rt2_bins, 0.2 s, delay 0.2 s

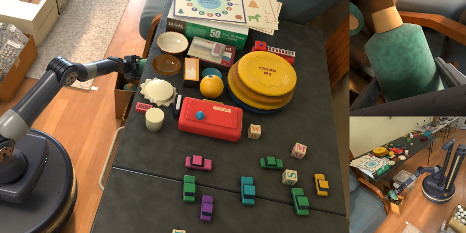R 434 717 357, 42 64 -64, -20 76 62, 95. Camera 700 -537 1683, -2 60 -80, 98 18 11

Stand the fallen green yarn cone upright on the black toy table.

0 126 114 149 114 125 133 58
